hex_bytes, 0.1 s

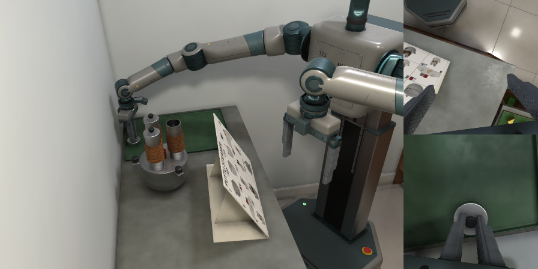R -380 1011 1434, 0 100 0, -19 0 -98, 18. L 242 651 761, 0 100 0, 58 0 -82, 128. Base. Camera 1050, -3 58 82, 100 5 0

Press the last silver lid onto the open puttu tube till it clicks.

8278036F380080F800FFE800800800800800800000800800800
